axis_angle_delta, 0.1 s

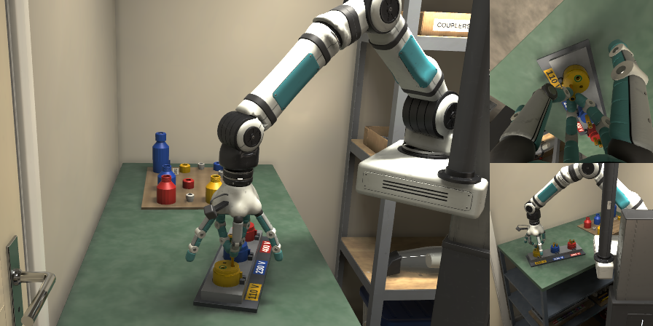R 292 540 106, 4 -3 -100, 64 -77 5, 4, tips 0 -9 145, 89 -29 145, 7 9 145, -6 9 146, -89 -29 145. Base. Camera -265 1391 581, 51 -81 -27, -84 -55 4

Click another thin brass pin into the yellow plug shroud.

position: -0.1 -0.1 -1.9; gripper: 3.0; thumb: 0.0 3.2 -2.8; index: 0.0 0.0 0.0; middle: -1.9 -2.8 -2.8; ring: 2.0 -2.8 -2.8; little: 0.0 0.0 0.0
base: 0.0 0.0 0.0
